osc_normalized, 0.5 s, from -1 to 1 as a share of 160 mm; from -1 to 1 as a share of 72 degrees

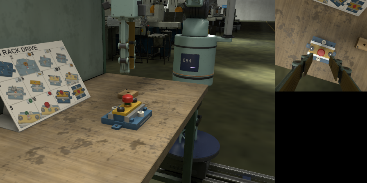R 1020 -25 218, 0 0 -100, -98 -18 0, 59. Base. Camera 1849 387 401, -87 -39 -30, -41 91 1

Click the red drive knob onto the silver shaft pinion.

done
